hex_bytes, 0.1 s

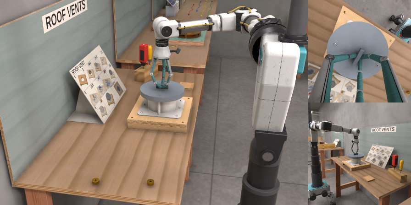R 39 683 1597, 1 100 -2, -21 -2 -98, 7, tips 0 -17 198, 5 3 197, -4 4 197. Base. Camera 850, 0 43 90, 100 0 0

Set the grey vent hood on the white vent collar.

7FC7FE81B800800800DF8800800800800800800800800800800800800
